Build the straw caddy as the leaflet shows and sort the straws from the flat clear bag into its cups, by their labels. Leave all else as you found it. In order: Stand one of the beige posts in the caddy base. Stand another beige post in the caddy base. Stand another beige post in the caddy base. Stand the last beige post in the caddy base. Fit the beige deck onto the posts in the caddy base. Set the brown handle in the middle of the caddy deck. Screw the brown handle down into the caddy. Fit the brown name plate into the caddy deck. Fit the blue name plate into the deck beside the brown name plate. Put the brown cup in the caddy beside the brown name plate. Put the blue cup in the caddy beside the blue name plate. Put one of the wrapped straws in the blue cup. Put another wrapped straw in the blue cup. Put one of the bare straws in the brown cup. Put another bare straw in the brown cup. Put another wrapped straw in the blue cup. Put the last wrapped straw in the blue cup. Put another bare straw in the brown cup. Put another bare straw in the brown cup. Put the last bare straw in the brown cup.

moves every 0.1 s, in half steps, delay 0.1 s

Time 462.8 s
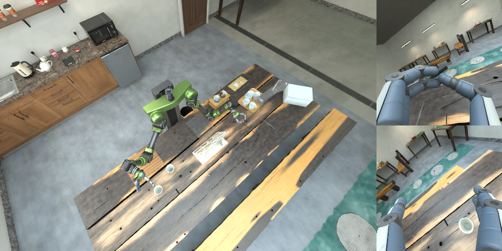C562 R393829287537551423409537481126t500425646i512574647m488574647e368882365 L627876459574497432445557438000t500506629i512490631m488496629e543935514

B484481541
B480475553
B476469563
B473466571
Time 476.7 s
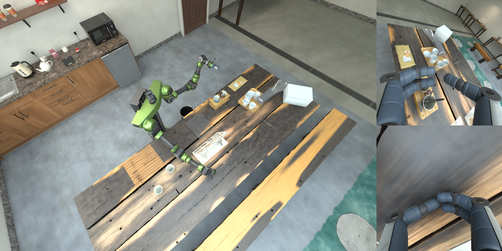C562 R534961335500600500400500493000t500492630i512505630m488510632e447912384 L568829603586551494516463408014t500516629i512485631m488485631e485882597

R496502501t500505497i500498499m500494497
R496492501t500507495i500496497m500492495
R496476501
R497456500t500507496
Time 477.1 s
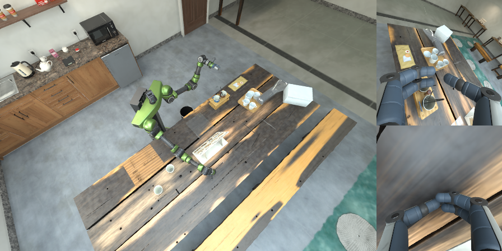C562 R534961335500600500400500494000t500493629i512502629m488510632e446913385 L568829603586551494516463408014t500516629i512485631m488485631e485882597

R497436500t500503498i500499500m500495497
R496428498t500502499i500500501
R497432500
R499446498
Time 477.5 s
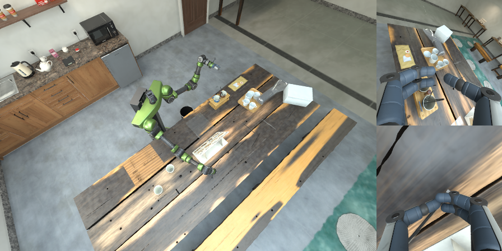C562 R534951335500600500400500494000t500493629i512503629m488509632e447912384 L568829603586551494516463408014t500516629i512485631m488485631e485882597

R499466498
hold
hold
hold
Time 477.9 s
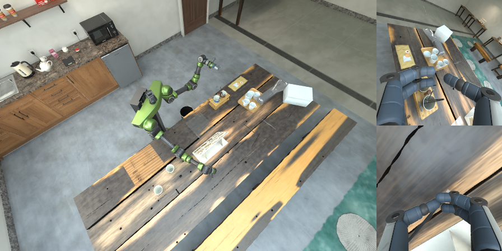C562 R534946335500600500400500494000t500493629i512503630m488509632e448910383 L568829603586551494516463408014t500516629i512485631m488485631e485882597

hold
R500476497498498497500
R504448495494496492500
R510400490484494485500
R515364487473494477500
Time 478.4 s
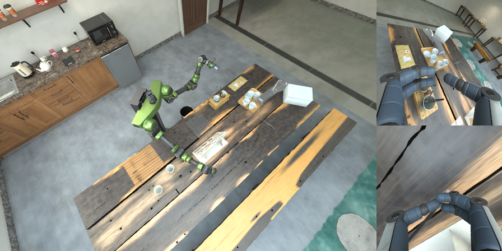C562 R534944335500600500400500494000t500493629i512503630m488509632e448909383 L568829603586551494516463408014t500516629i512485631m488485631e485882597

R518334487464494472500
R518324487460494470500
R515322489459494468500
R513332491461494467500
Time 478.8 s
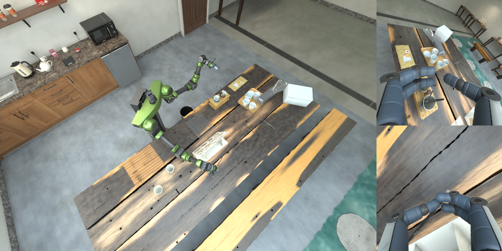C562 R537920332515597483402513489000t500493629i512503630m488509632e449908384 L568829603586551494516463408014t500516629i512485631m488485631e485882597

R508362494467496472500
R505400496475496479500
R500444497
R499474498
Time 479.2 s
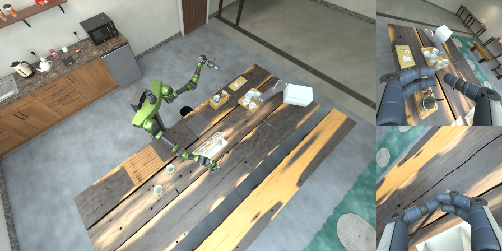C562 R540896331531588465405526482000t500493629i512503630m488509632e451906384 L568829603586551494516463408014t500516629i512485631m488485631e485882597

hold
R499496498499500498500
hold
hold
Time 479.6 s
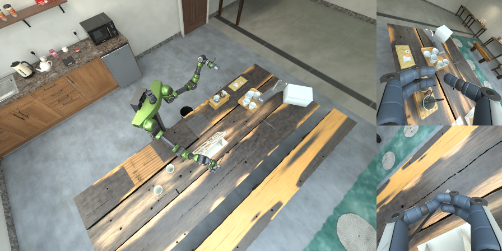C562 R540892331533587462406527481000t500493629i512503630m488509632e451906384 L568829603586551494516463408014t500516629i512485631m488485631e485882597

R496500498
R496496498 L496492498
R496484498e500482500 L496480498e503482498
R496464498e501462502 L496462498e503464498
R497444500e503444500 L496444498e503446498
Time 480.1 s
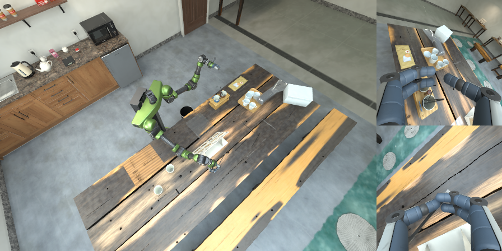C562 R540892330533586462406528480000t500493629i512503630m488509632e451906384 L568828603586551494516463408014t500516629i512485631m488485631e485882597

R497434500e504436499 L496432498e503436498
R497432500e504434499 L497430500e504434499
R497436500e504436499 L497434500e503436498
R496448498e501444502 L497446500e502448496
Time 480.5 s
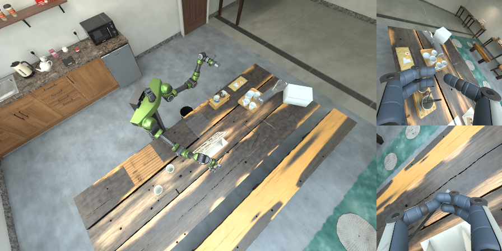C562 R540884331533586462406528481000t500493629i512503630m488509632e452896384 L568820603586551494516463408014t500516629i512485631m488485631e485872597

R496466498e498460501 L496464498e501466494
L496482498
hold
hold
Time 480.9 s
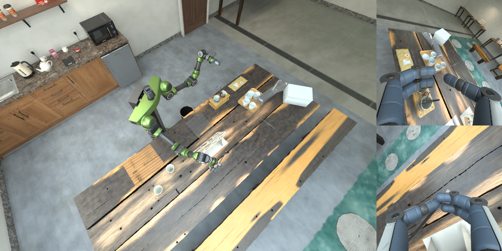C562 R540876330533586462406528481000t500493629i512503630m488509632e451889384 L568812603586551494516463408014t500516629i512485631m488485631e485865597

hold
hold
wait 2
R497498500 B496502498
B491505495
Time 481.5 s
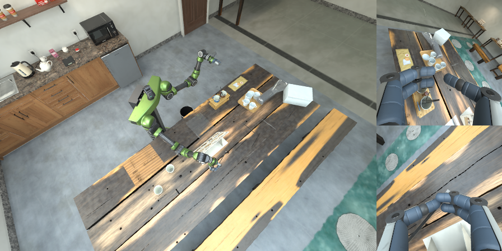C562 R540876330533586462406528481000t500493629i512503630m488509632e451889385 L568812603586551494516463408014t500516629i512485631m488485631e485865597

R496496501 B484509491
B479512488
B473516485
B467519482
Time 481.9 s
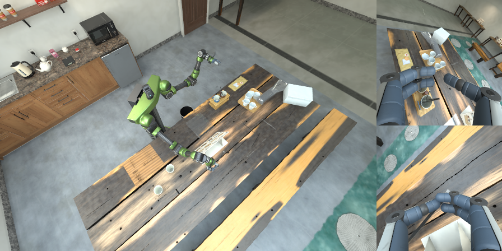C562 R532876331532586461405527483000t500493629i512503630m488509632e444889388 L566812603586551492514463408014t500516629i512485631m488485631e483865599

B462522479
B458524476
B454527474
B449529472
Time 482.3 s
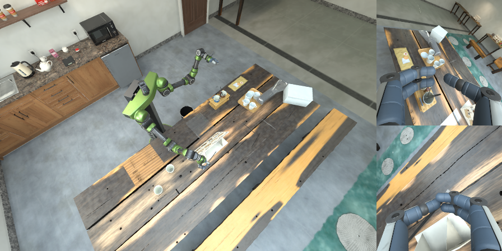C562 R511875336530586460405528488000t500493629i512503630m488509632e427889397 L560812605585551487508463407014t500516629i512485631m488485631e478865606

B445532470
B442534467
B439536466
B437537465
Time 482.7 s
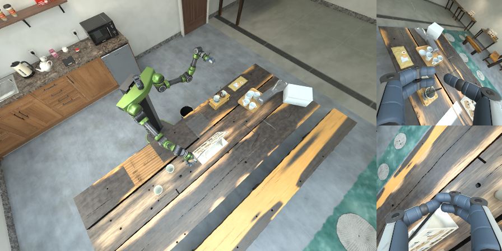C562 R480875344526586457404528496000t500493629i512503630m488509632e401889412 L552812608584551480500463407014t500516629i512485631m488485631e470865616

B436538464
B435539462
B434540462
B433540463
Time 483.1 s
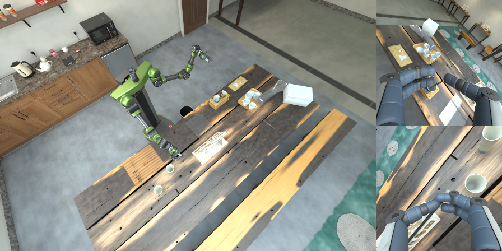C562 R444875358522586455404528506000t500493629i512503630m488509632e373889434 L544812613581551471490463407014t500516629i512485631m488485631e463865629

B434539463
B435539463
B437538464
B439537466
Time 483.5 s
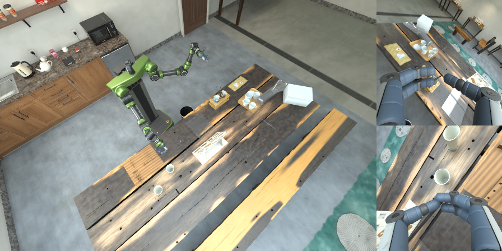C562 R409875376517586452405528517000t500493629i512503630m488509632e346889459 L535812619578551463481463409014t500516629i512485631m488485631e456865643

B441534467
B444533468
B447531470
B451529473
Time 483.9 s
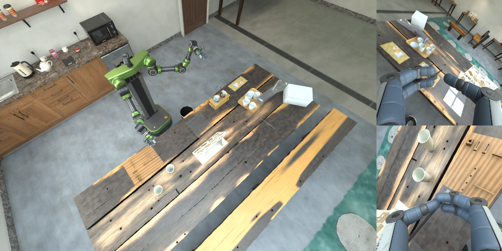C562 R379875395512586451407528526000t500493629i512503630m488509632e325889484 L528812625574551456472463411014t500516629i512485631m488485631e452865657

B456525475
B461523478
B465520481
B470517484
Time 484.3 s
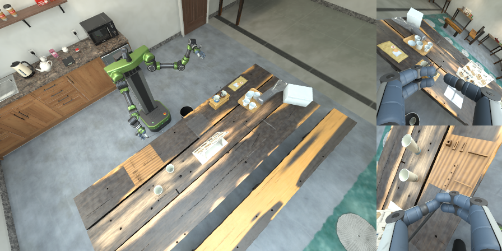C562 R358875412509586450410528532000t500493629i512503630m488509632e310889504 L523812630570551450465463414014t500516629i512485631m488485631e450865667

B476513486
B483510490
B488507493
hold
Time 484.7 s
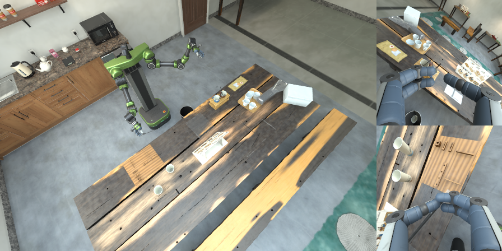C562 R346875422507586450411528536000t500493629i512503630m488509632e302889515 L521812633568551447462463415014t500516629i512485631m488485631e449865673

hold
hold
hold
hold
